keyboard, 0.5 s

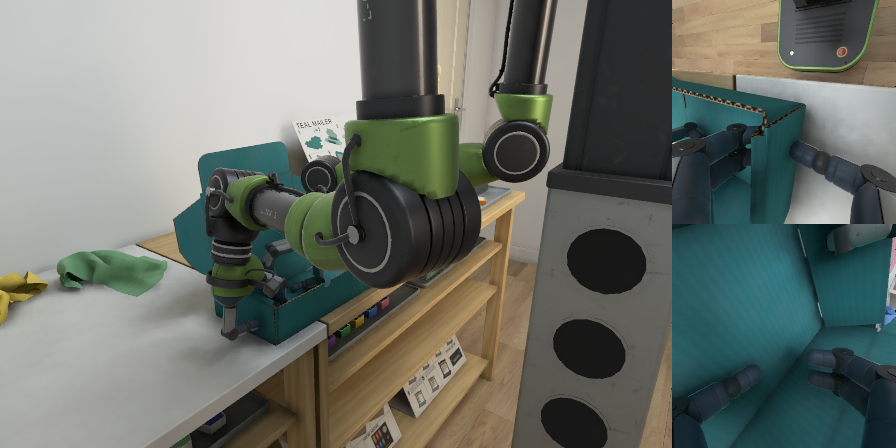R -115 412 828, -62 74 -28, -67 -68 -31, 42, tips 0 -30 129, 12 29 131, -12 29 131. L -125 410 683, 27 90 33, -57 43 -70, 16, tips 0 13 126, 12 -20 131, -12 -20 131. Base. Camera 436, 0 32 95, 100 1 0

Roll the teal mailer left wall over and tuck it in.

R> s1 z18 thumb 0 0 -1 L> d4 f20 w3 i5 l4 x11 thumb 0 5 3 index 0 -4 2 middle 0 -4 1
